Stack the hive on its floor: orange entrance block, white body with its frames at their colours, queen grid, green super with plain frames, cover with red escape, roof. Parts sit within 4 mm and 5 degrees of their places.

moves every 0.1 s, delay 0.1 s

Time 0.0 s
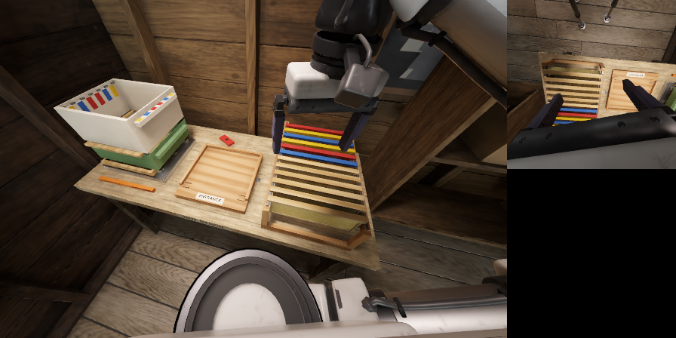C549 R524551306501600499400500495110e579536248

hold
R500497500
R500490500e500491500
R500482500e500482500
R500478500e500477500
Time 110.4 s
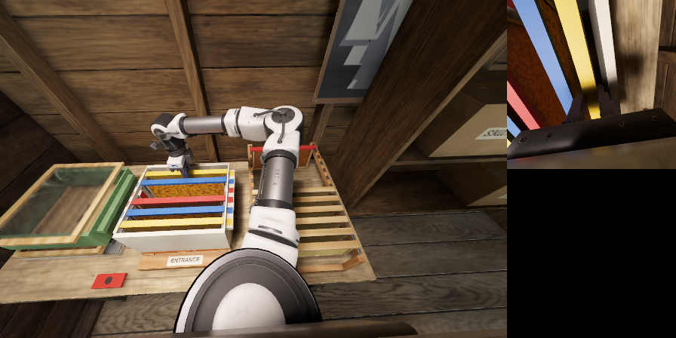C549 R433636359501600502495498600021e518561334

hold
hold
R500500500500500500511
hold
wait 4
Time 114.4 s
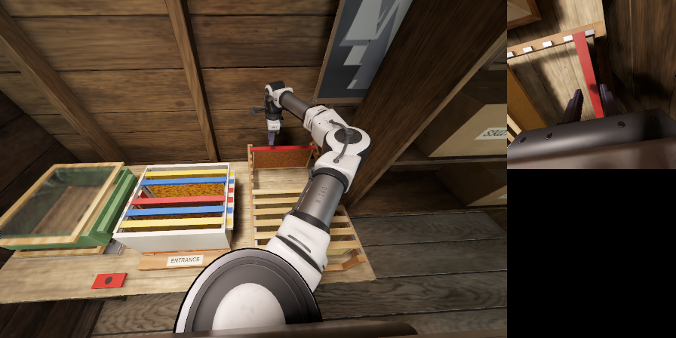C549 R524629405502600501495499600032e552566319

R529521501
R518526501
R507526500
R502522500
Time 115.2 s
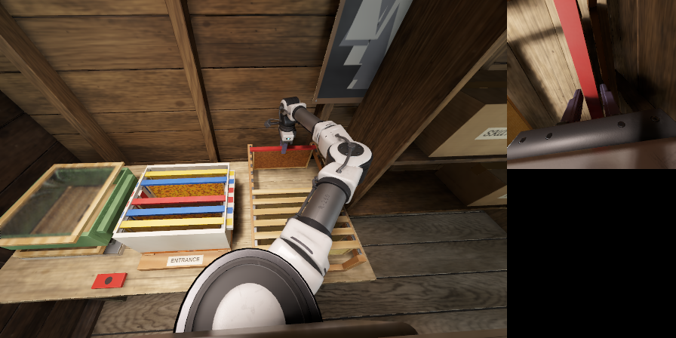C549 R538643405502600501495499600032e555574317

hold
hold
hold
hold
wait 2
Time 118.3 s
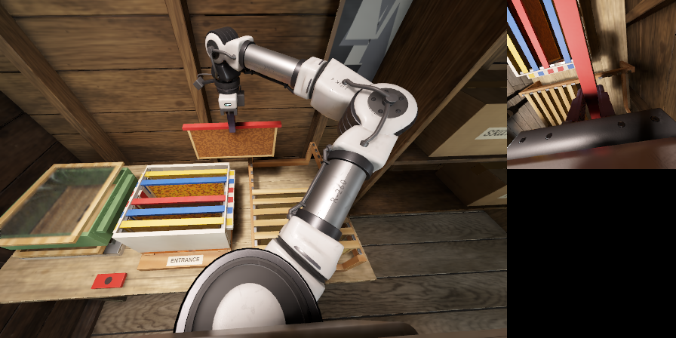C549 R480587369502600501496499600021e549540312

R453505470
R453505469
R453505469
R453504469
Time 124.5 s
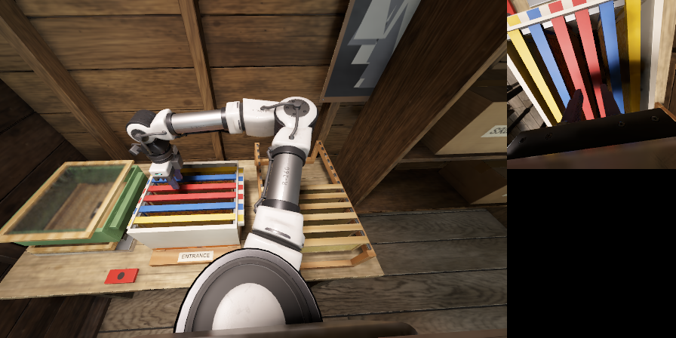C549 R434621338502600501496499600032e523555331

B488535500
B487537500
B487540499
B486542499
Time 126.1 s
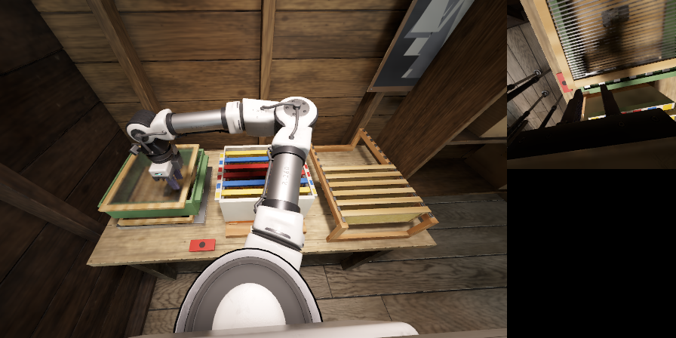C549 R434621338502600501496499600032e523555331

B488534500
B489531500
B491528500
B492524500
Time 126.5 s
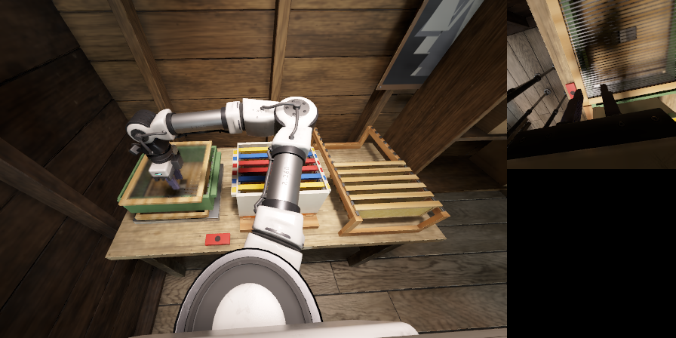C549 R434621338502600501496499600032e523555331

B493520500
B495516500
B496513500
B497508500
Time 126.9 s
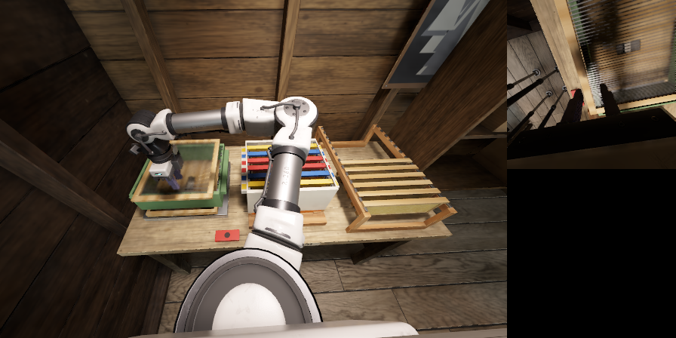C549 R434621338502600501496499600032e523555331

B498504500
hold
hold
hold
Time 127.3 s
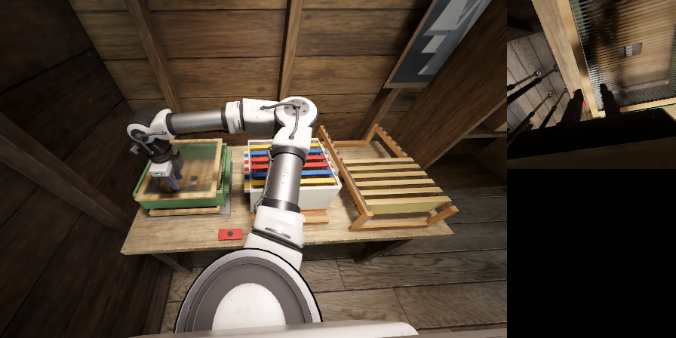C549 R434621338502600501496499600032e523555331

hold
R496501503500495500500
R491502507500490500500
R486503511500485500500
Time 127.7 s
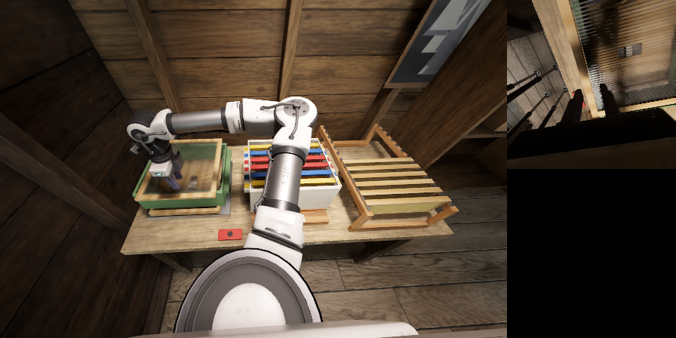C549 R433621339502600501494499600032e522555332

R483503513500483500500
R482503514500481500500
R481503514500480500500
R481503514500480500500
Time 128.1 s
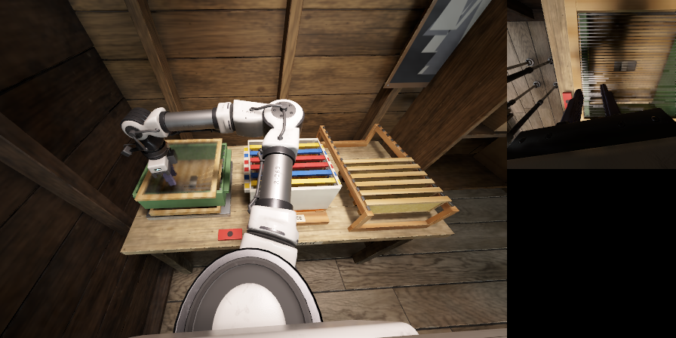C549 R427622344502600501470500596032e516558334

R481503514500481501500
R482503513500481501500
R482504513500481500503
R482504514501480500500
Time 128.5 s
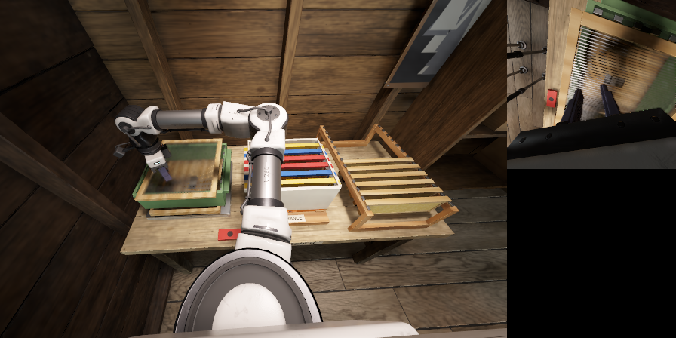C549 R419623350501600501445500583032e508561335

R482503514501480500500
R482503514500481501500
R481503514500481501500
R482504514500481500500
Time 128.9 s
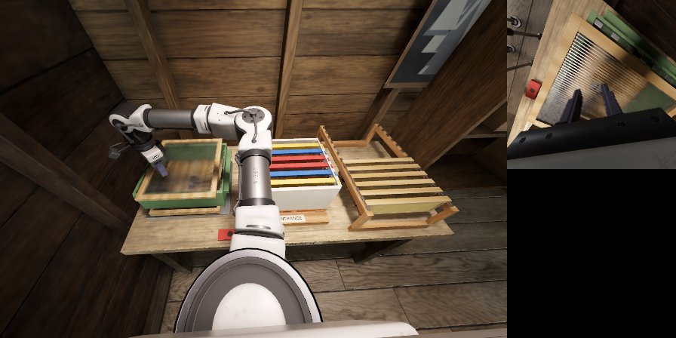C549 R411625356501600501424500565035e499563336

R482503514500480500500
R482503514500480500500
R481503514500481500500
R481504513500481500500
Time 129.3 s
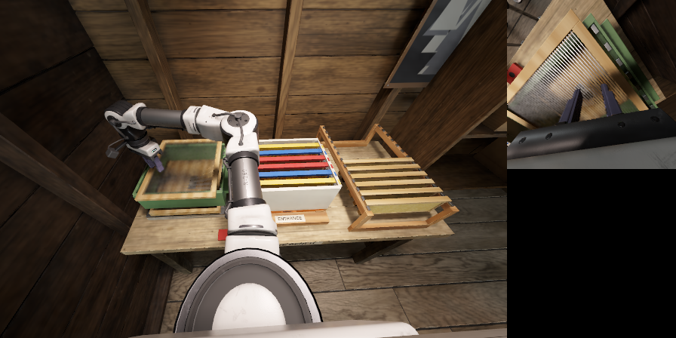C549 R404626362501600501409500541035e490566336

R482504513500481501500
R482503513500480501500
R483502513501481500500
R485502511501484500500
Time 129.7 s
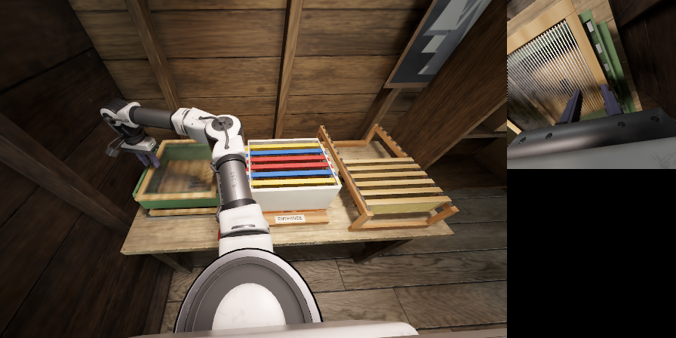C549 R396627367501600501401500514035e481568335

R489502509500489500500
R495501505500494500500
hold
R500500500
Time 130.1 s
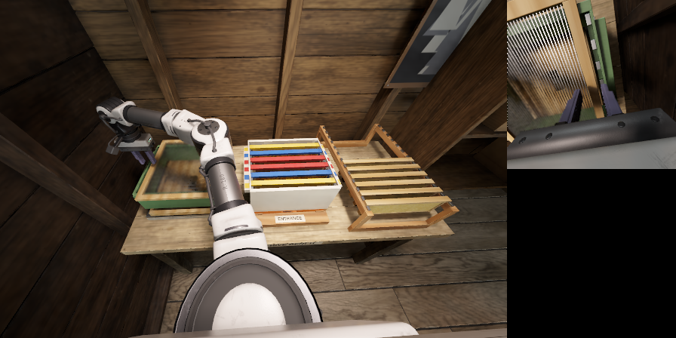C549 R391628371501600501400501497035e474569334

hold
R500502500
R500508504
R500515507
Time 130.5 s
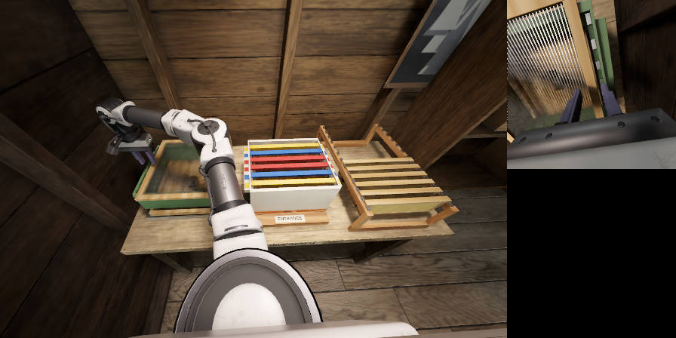C549 R391628371501600502400501496035e474569334

R500519506
R500518504
R500512501
hold
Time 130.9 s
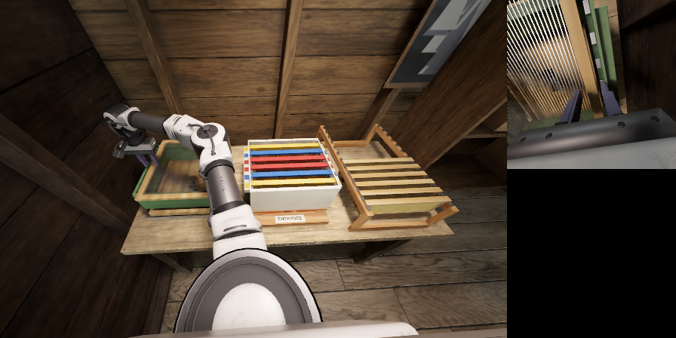C549 R391635373501600502400501496035e473573334

hold
R500500500500500501465
hold
R500500500500500500500
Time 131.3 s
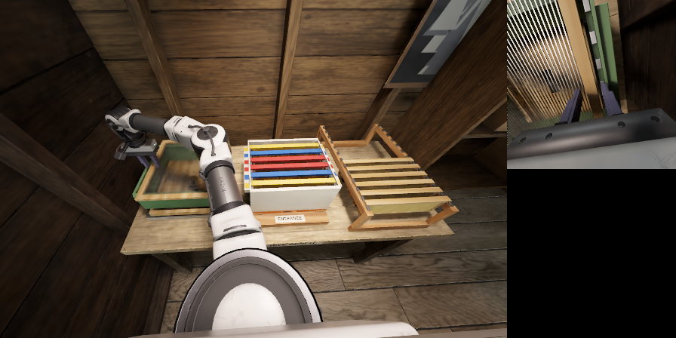C549 R391636373501600502400501496035e473574334

hold
hold
hold
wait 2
R501489500500500505500
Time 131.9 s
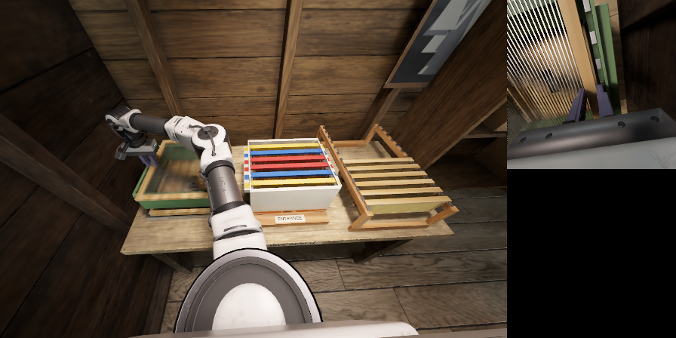C549 R391636373500600502400501496020e473573334

R503476500500500510500
R506462501499501515500
R509455500499501518500
R512453500499500519500
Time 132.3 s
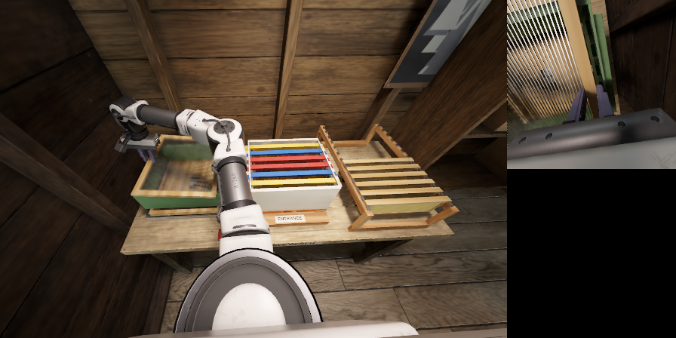C549 R393625373485599501401485496020e482571336

R515454500499500519500
R518455501499500519500
R520456501499500519500
R523458501499500519500
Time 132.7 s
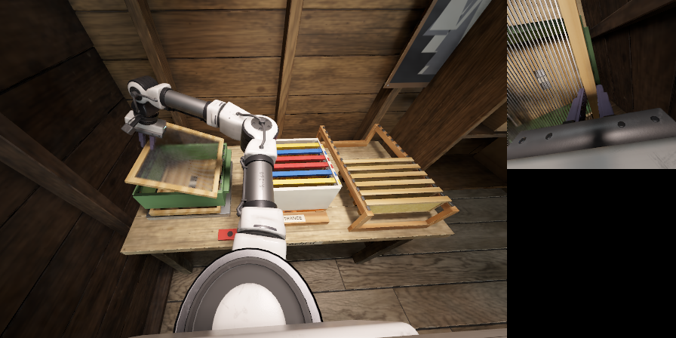C549 R399607373458591500409458496020e503569337

R526460501499500519500
R529462501499500519500
R532464501499500519500
R534467501499500519500
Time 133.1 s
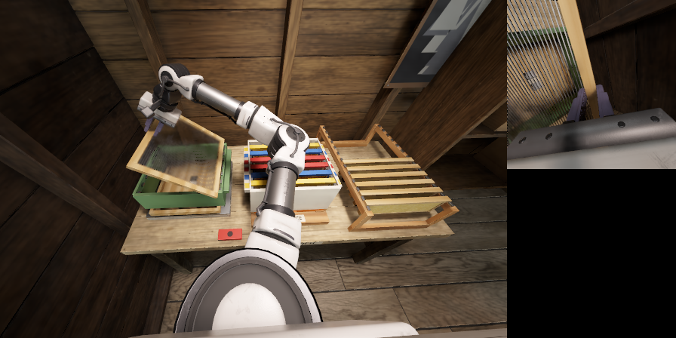C549 R410590373435576499424435497020e523574334

R536469502499500519500
R538472502499500519500
R539474501499500519500
R537477501499499517500
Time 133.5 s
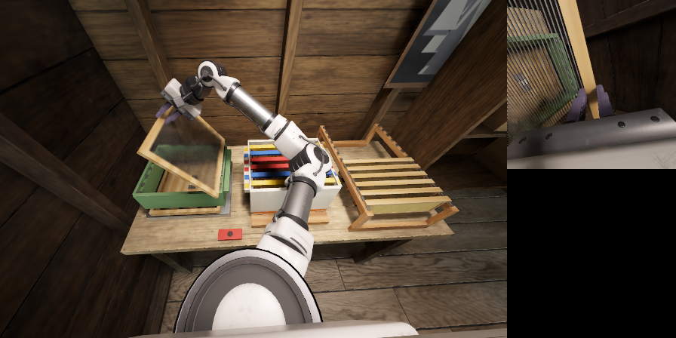C549 R425578374416555499445416497020e538585328

R533478501499499514500
R521473501499500509500
R510466500500500505500
R503464499
